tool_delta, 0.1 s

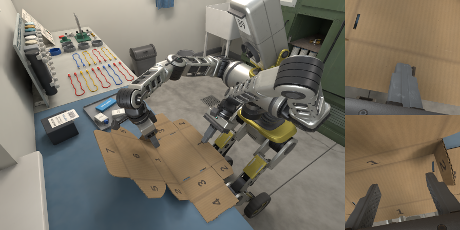R -88 527 495, 23 97 13, -50 1 86, 64. L 123 584 537, -49 82 -29, -50 0 86, 0. Base. Camera 1428, -1 64 77, 100 2 0

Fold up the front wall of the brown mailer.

R500500500 L500500500 B484500500
